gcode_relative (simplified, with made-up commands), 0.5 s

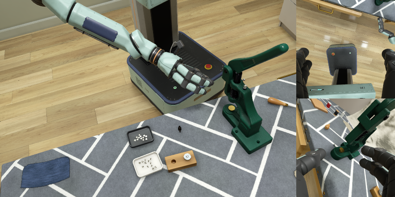R 630 -339 96, 88 37 -28, 46 -65 60, 75, tips 0 -55 177, 15 42 173, -15 42 173. L 526 -86 381, 0 0 -100, 0 -100 0, 152, tips 0 92 177, 15 -91 178, -15 -91 178. Camera 1073 -784 811, -56 28 -78, 57 81 -11

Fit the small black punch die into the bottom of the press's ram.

T1 G91 G1 X0.6 Y-15.7 Z3.7 A-9.6 B2.6 C10.7 S40.2
T1 M100 (thumb) 0.0 16.2 -18.4
T1 M100 (index) 0.0 -12.6 -7.3
T1 M100 (middle) 0.0 -13.3 -7.3
T2 G91 G1 X0.0 Y-0.1 Z0.0
